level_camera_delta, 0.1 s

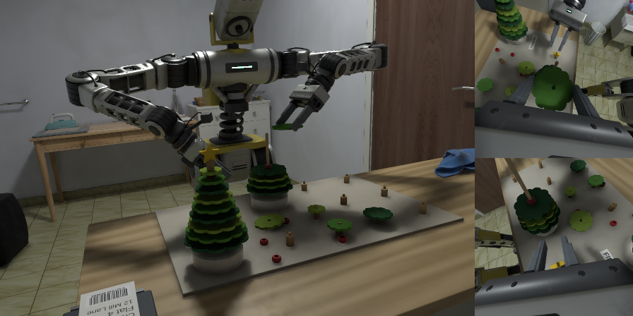R -48 251 859, 70 71 8, 11 0 -99, 29. L 130 144 933, -66 71 -25, -36 0 93, 73. Base. Camera 377, -2 24 97, 100 6 0

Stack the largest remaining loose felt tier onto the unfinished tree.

L484500494500500500499
